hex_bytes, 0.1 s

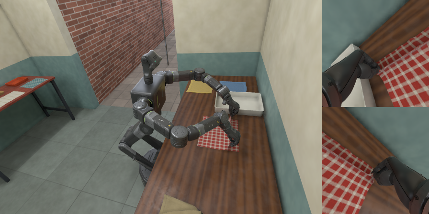R 347 923 803, -13 99 1, 94 13 -30, 0, tips 16 56 118, 22 59 127, 3 49 122, -12 50 122, -28 51 109. L 440 919 1075, -11 99 7, -94 -13 31, 0, tips 14 -45 124, 22 -51 126, 4 -50 127, -13 -47 122, -27 -49 110. Base. Camera 986, -8 58 81, 99 13 0

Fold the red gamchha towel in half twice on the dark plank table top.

7FF8588458138017FFFFF8008008008008008008008008008008008008008008008047AB84B7EF801801FFF800800800800800800800800800800800800800800800800800800
